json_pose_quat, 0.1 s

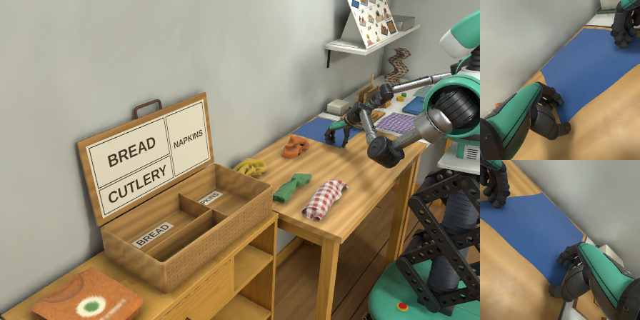R 540 -298 815, 1 1 -100, 99 15 2, 48, tips 15 15 124, 21 77 125, 4 78 125, -13 78 122, -28 80 109. L 541 -83 815, 2 -1 -100, -99 14 -2, 40, tips 15 -19 125, 21 -73 126, 4 -74 125, -12 -74 121, -28 -77 110. Base. Camera -218 1688 1712, 53 -71 -46, -80 -59 0
{"right": {"position": [0.540, -0.298, 0.815], "rotation": [0.002, 0.650, 0.760, 0.008], "gripper": 0.048, "thumb": [0.015, 0.015, 0.124], "index": [0.021, 0.077, 0.125], "middle": [0.004, 0.078, 0.125], "ring": [-0.013, 0.078, 0.122], "little": [-0.028, 0.080, 0.109]}, "left": {"position": [0.541, -0.083, 0.815], "rotation": [0.004, -0.654, 0.756, -0.007], "gripper": 0.040, "thumb": [0.015, -0.019, 0.125], "index": [0.021, -0.073, 0.126], "middle": [0.004, -0.074, 0.125], "ring": [-0.012, -0.074, 0.121], "little": [-0.028, -0.077, 0.110]}, "base": [0.000, 0.000, 0.000]}

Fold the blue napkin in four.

{"right": {"position": [0.539, -0.299, 0.812], "gripper": 0.028, "thumb": [0.015, 0.019, 0.124], "index": [0.021, 0.072, 0.125], "middle": [0.004, 0.073, 0.125], "ring": [-0.013, 0.072, 0.122], "little": [-0.028, 0.074, 0.109]}, "left": {"position": [0.541, -0.083, 0.812], "gripper": 0.030, "thumb": [0.015, -0.024, 0.125], "index": [0.021, -0.068, 0.126], "middle": [0.004, -0.069, 0.125], "ring": [-0.012, -0.069, 0.121], "little": [-0.028, -0.074, 0.110]}}
